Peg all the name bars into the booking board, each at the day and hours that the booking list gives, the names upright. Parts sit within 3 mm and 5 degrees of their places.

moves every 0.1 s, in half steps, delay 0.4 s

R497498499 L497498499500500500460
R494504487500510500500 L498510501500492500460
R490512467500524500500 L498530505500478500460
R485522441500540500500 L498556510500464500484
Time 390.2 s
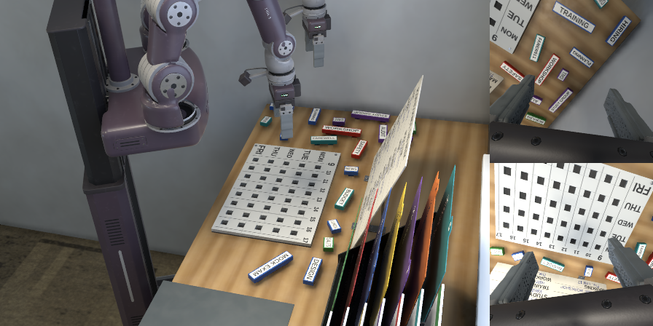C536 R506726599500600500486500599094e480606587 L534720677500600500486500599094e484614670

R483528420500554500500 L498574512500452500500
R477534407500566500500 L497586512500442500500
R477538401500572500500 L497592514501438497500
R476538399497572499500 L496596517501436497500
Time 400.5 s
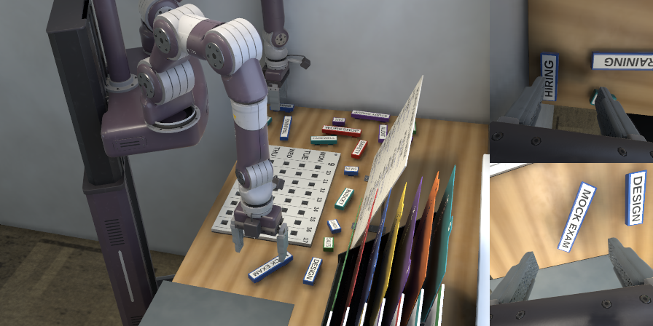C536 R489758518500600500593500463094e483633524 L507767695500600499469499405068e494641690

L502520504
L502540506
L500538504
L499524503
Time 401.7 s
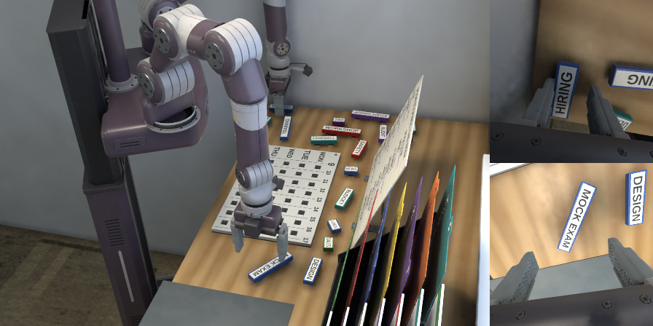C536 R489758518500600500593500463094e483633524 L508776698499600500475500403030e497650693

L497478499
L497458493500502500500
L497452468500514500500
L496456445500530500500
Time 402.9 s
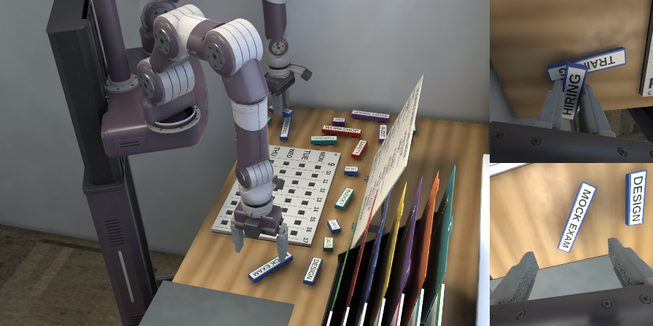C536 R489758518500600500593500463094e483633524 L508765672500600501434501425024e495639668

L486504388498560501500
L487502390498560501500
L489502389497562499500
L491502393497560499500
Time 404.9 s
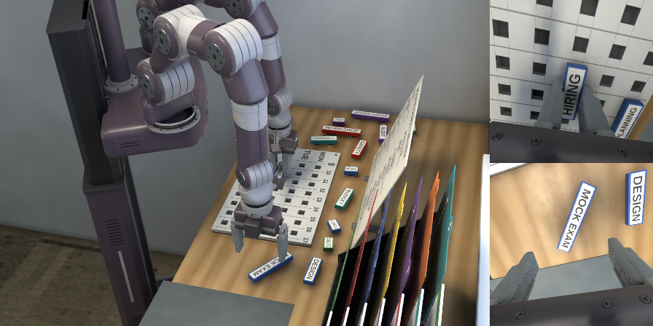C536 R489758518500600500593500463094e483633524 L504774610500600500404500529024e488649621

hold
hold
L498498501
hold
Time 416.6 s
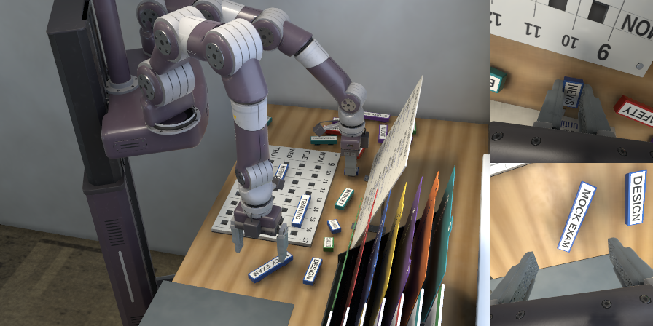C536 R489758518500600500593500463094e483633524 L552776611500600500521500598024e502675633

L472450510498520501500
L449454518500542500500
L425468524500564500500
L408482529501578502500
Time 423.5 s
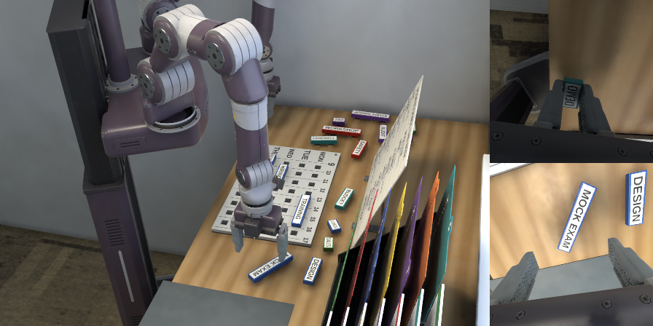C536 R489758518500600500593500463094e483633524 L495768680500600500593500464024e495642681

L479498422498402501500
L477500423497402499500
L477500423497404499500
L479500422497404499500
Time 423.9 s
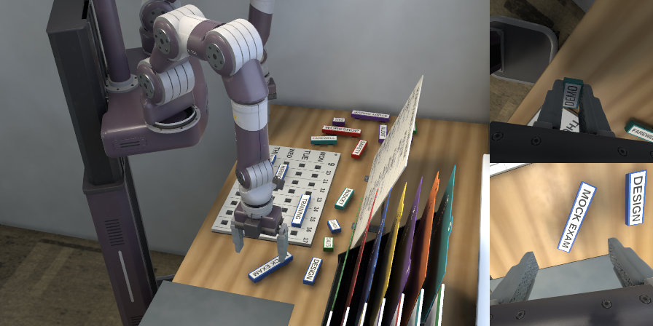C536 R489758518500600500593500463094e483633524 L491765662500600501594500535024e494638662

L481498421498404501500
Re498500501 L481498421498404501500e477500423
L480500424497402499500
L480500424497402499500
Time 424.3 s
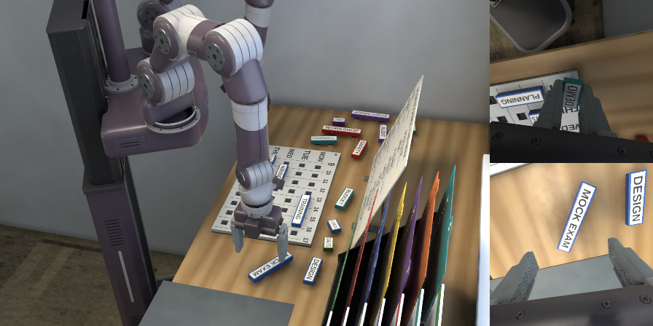C536 R489758518500600500593500463094e483633524 L487765648500600501556499583024e492638648

L479500422497402499500
L481498421497404499500
L481500421497402499500
L483500425498404501500
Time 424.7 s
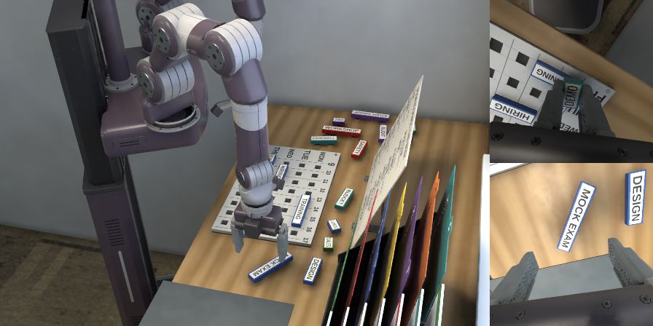C536 R489758518500600500593500463094e483633524 L483765631500600501488499599024e486638631

L485506435498416501500
L489514448498434501500
L494520466497458499500
L498522481497480499500
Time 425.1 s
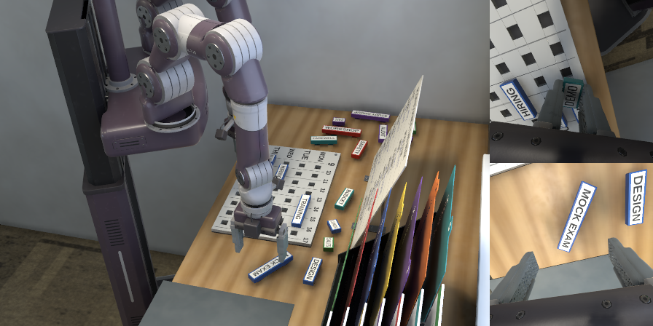C536 R489758518500600500593500463094e483633524 L479765614501600501426500567024e477638618

L499514494
hold
L498498501500500500500
hold
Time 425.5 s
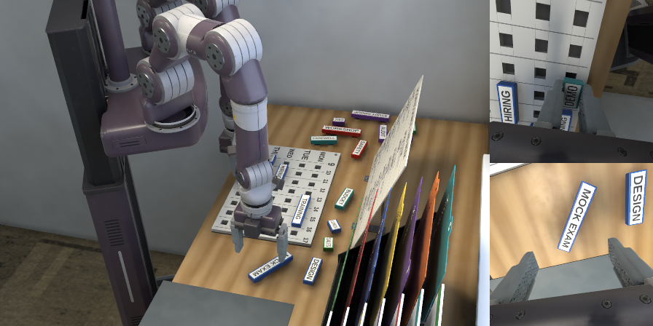C536 R489758518500600500593500463094e483633524 L477769604500600500405500531024e472642611

hold
L497502499
L497504497
L497508497
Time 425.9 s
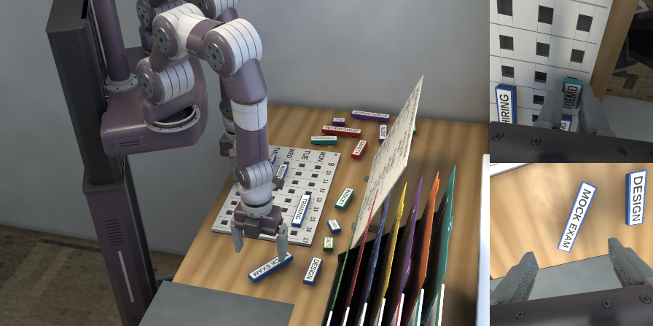C536 R489758518500600500593500463094e483633524 L477770604500600500405500530024e471644611

L497510499
L499510503
L499512503
L499512503
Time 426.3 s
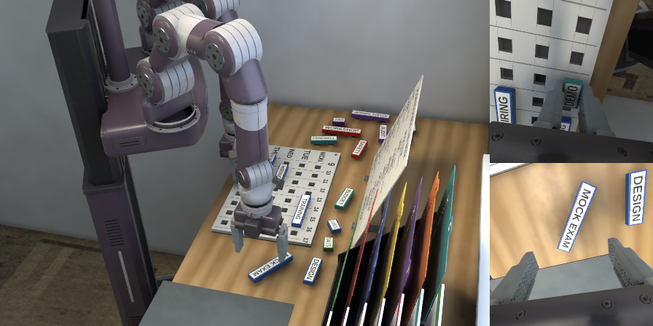C536 R489758518500600500593500463094e483633524 L477771603500600500405500530024e471644610

L499512503
L498506501
hold
hold
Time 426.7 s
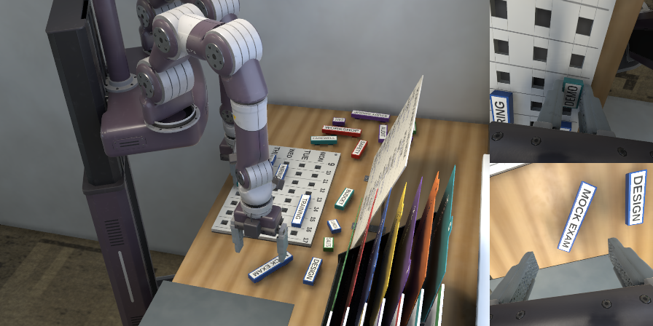C536 R489758518500600500593500463094e483633524 L477774603500600500405500530024e471647610

L499498503
hold
hold
L498500501
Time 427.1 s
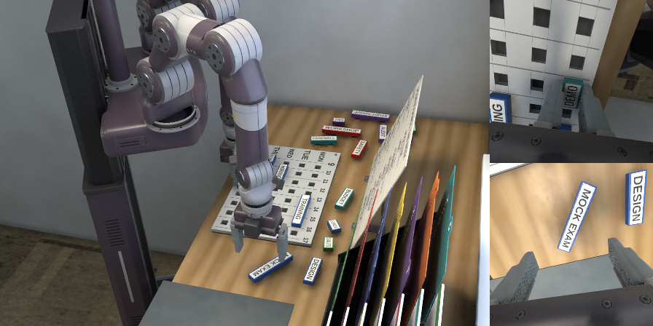C536 R489758518500600500593500463094e483633524 L477775603500600500405500530024e471648610

hold
L498500501500500500511
hold
hold
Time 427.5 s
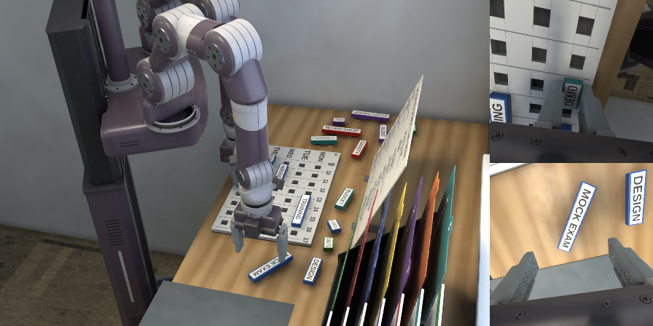C536 R489758518500600500593500463094e483633524 L477775603500600500405500530024e471648610

hold
R505500502500500500460 L499492503
R525508502500500500460 L499474507
R542514501500500500465 L500464511
R550516500 L504470520
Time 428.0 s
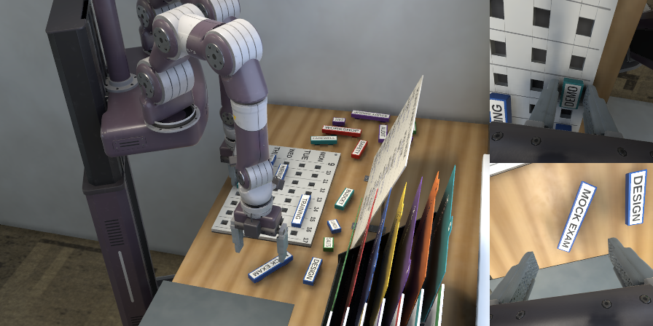C536 R489758518500600500593500463094e483633524 L477775603500600500405500530035e471648610

R551514497 L506482530
R551514497 L506486534
R552514499 L508488543500502500507
R555516500 L514490557
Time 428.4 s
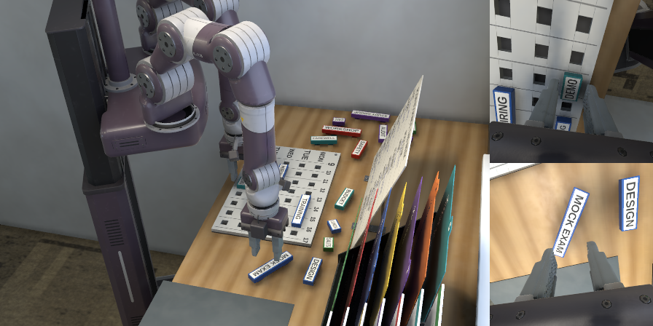C536 R494760518500600500593500463042e488635524 L477770603500600500405500530035e471644611

R558516499 L517494569500500500500
R554514498 L517488575
R544512501 L518474582
R529508501 L517466575
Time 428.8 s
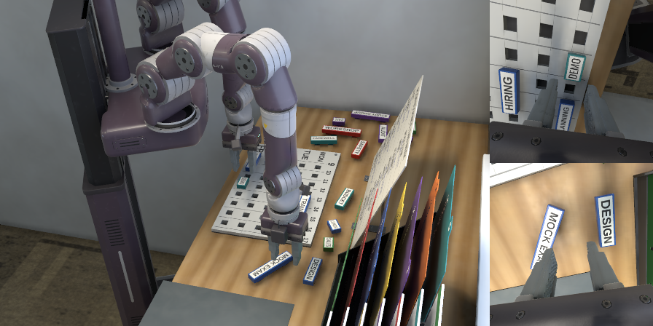C536 R505764518500600501593500463042e497639524 L480767610500600500405500530042e473641617

R513502501 L512472558
L503484538
L497494519
hold
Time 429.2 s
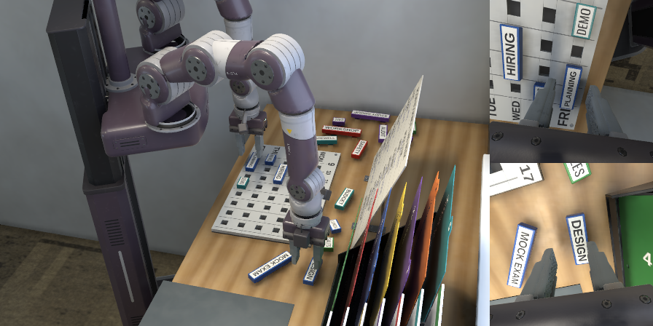C536 R516768518499600500593501463042e503644527 L484764625500600500405500530042e475637632

R498498501
hold
L497500503
hold
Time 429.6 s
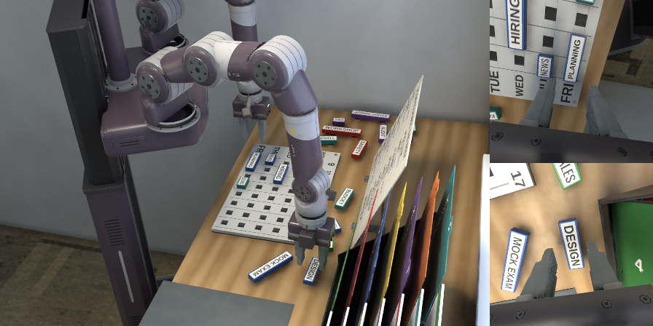C536 R518768518500600500593500463042e503644527 L487759634500600500405500530042e477633639

hold
R496498502
hold
hold
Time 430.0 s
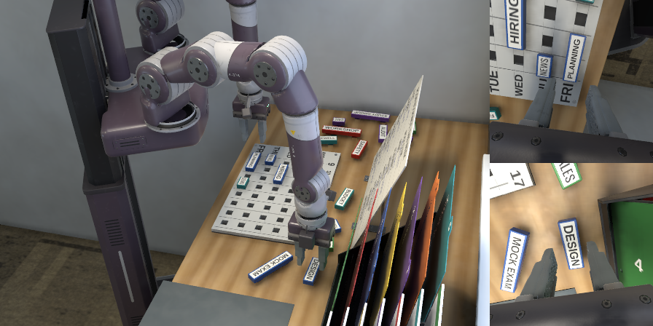C536 R518768518500600500593500463042e503644527 L486760634500600500405500530042e478633638

hold
R502514504
R502528506
R500530504
R499522503
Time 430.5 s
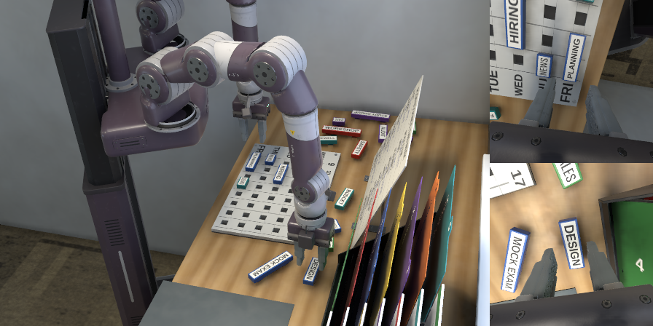C536 R518768518500600500593500463042e503644527 L486760634500600500405500530042e478633638

R498512501
R498502501
hold
R496498502499500498460
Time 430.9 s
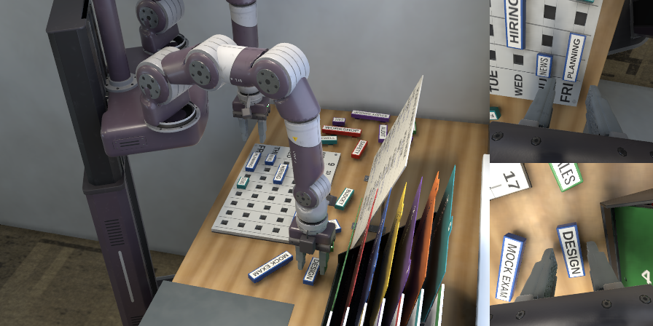C536 R519773518500600500593500463042e505649527 L487760634500600500405500530042e478633638

R498498501499500498460
R498498501500500500469
hold
R499494503
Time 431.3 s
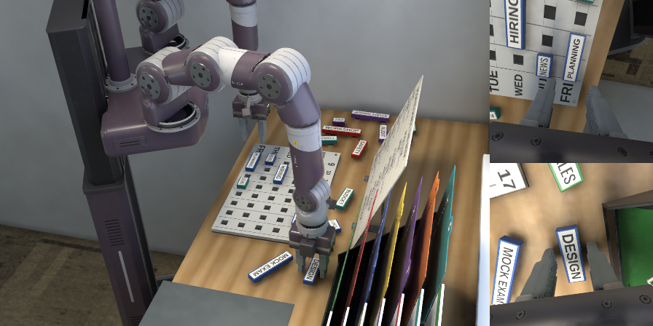C536 R519775518500600500593500463042e505651527 L486760634500600500405500530042e478633638

R498476505
R498456510
R493450529
R489456555500498500500
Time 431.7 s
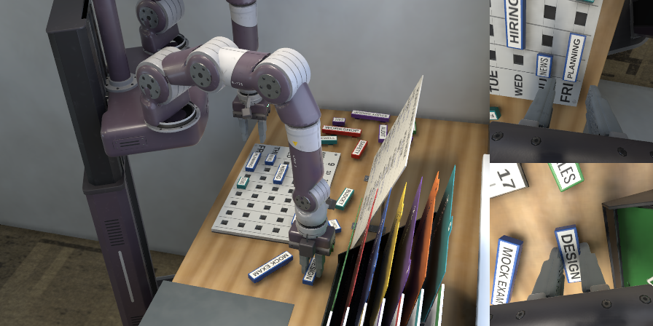C536 R519775518500600500593500463024e505651527 L486760634500600500405500530042e478633638

R483470581500496500500
R479482598500496500500
R477492608501496502500
R478496610501496502500
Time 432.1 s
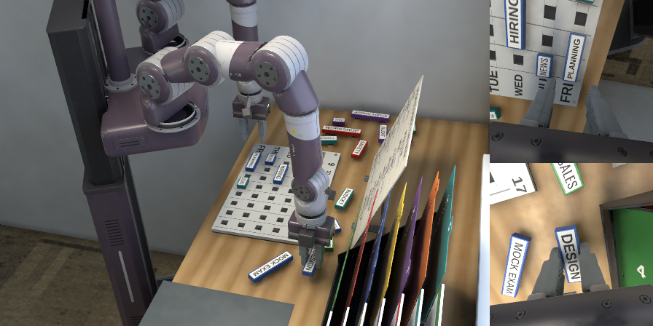C536 R518768521500600500593500463024e504644529 L486760634500600500405500530042e478633638

R478498610
R477498608502496499500
R475498609502496499500
R475500604502496499500
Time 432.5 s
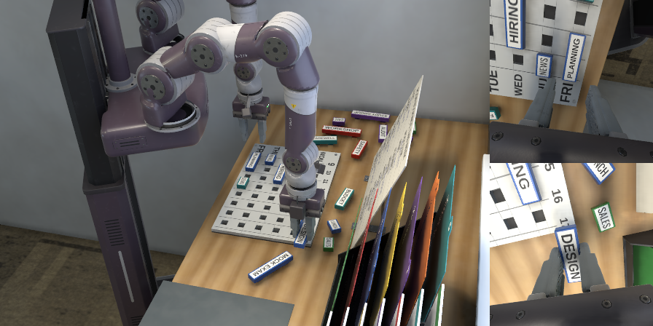C536 R514764540500600499594500466024e508638542 L486760634500600500405500530042e478633638

R478510590502496499500
R483518571
R489524544
R492524523
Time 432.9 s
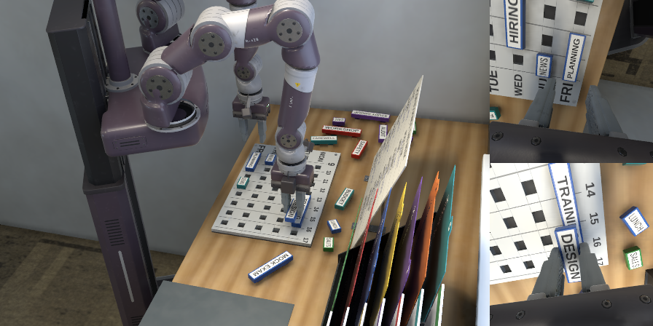C536 R509764563500600499595500468024e512638563 L486760634500600500405500530042e478633638

R498514510
hold
R498500501
hold
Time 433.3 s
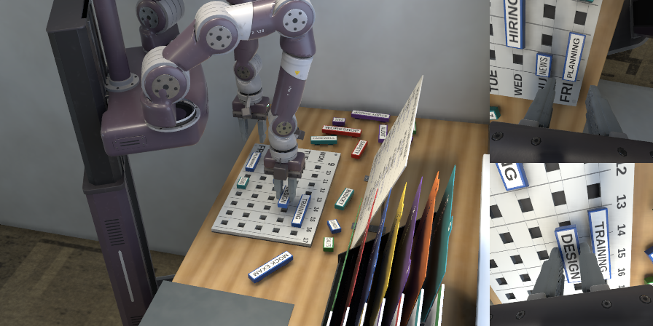C536 R506767578500600499595500470024e513642579 L486760634500600500405500530042e478633638

hold
R499504503
R498512505
R497514503
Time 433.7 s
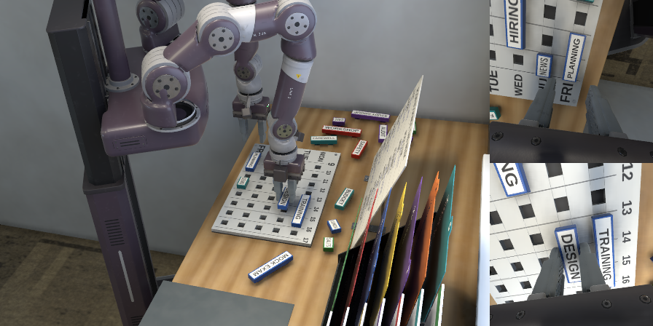C536 R506770579500600500595500470024e514644580 L486760634500600500405500530042e478633638

R496514502
R498512501
R498510501
R498506501
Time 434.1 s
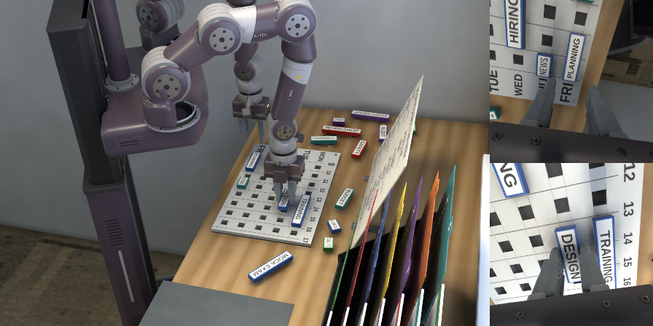C536 R506771580500600500595500470024e514646581 L486760634500600500405500530042e478633638

hold
hold
R498498501
hold
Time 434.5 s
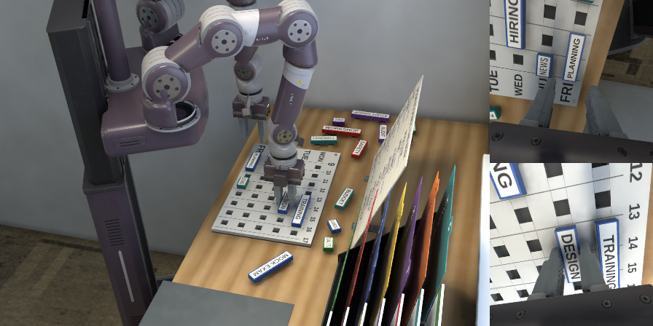C536 R506774580500600500595500470024e515649581 L486760634500600500405500530042e478633638

hold
hold
R498498501500500500511
hold
hold
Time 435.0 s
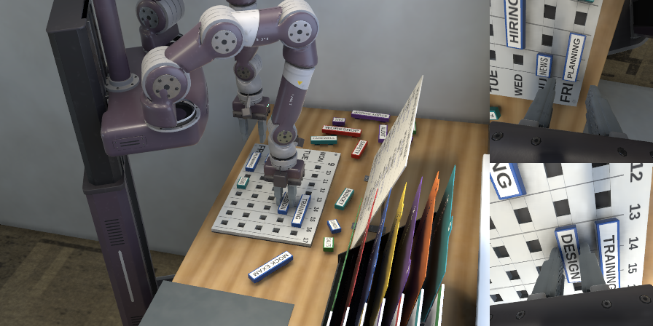C536 R506774580500600500595500470024e515649581 L486760634500600500405500530042e478633638

hold
R498492501
R498472501
R498456501
R498454501
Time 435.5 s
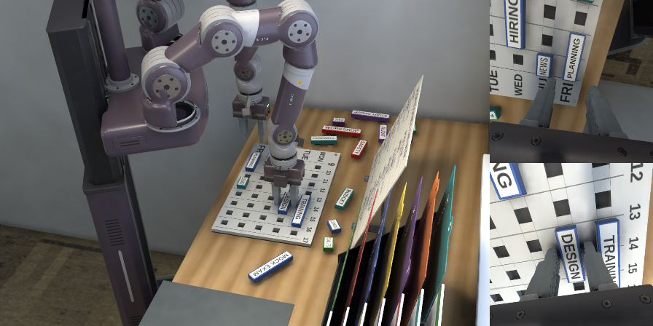C536 R506774580500600500595500470035e515649581 L486760634500600500405500530042e478633638

R498454501500500500507
R500450500
R498456501
R498476501
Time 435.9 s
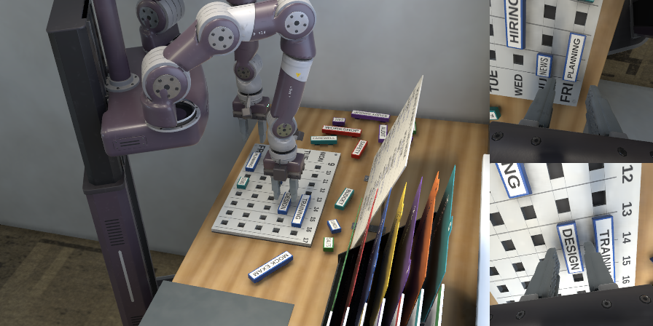C536 R506768580501600500595499470035e514643581 L486760634500600500405500530042e478633638

hold
hold
hold
hold
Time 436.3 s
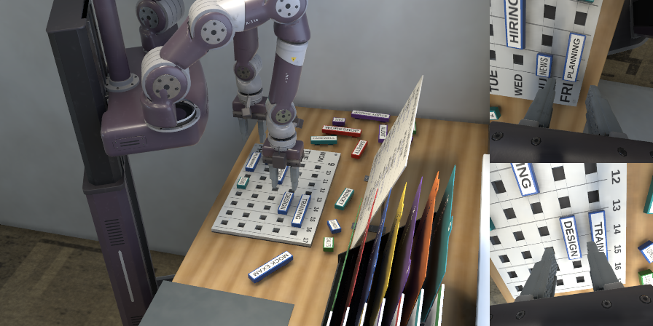C536 R506759580501600500595499470042e509633580 L486760634500600500405500530042e478633638

hold
B500501497
B499502491
B498503482
B498504474
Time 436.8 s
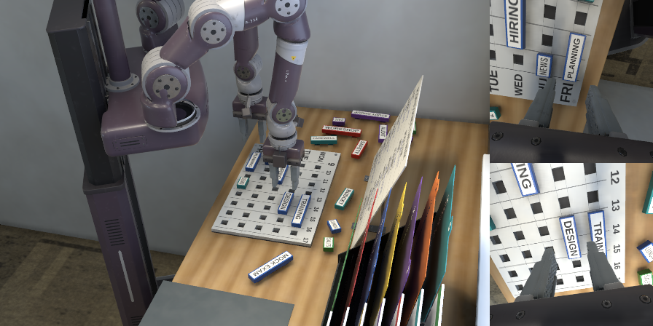C536 R506759580500600500595500470042e509633580 L486760634500600500405500530042e478633638

B497506466
B497508459
B496509451
B496510444
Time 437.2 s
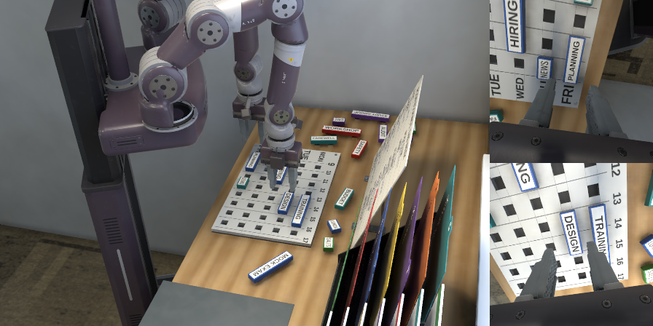C536 R504759578500600500594500466042e508633578 L487760633500600500406500534042e478633637

B495511439
B495512433
B494513428
B494514425
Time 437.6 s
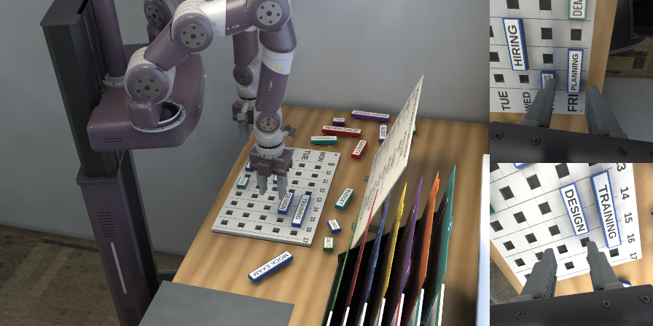C536 R496759570500600500589500454042e501633571 L486760627500600500411500546042e479633633

B494515421
B494515418
B493515416
B493516415
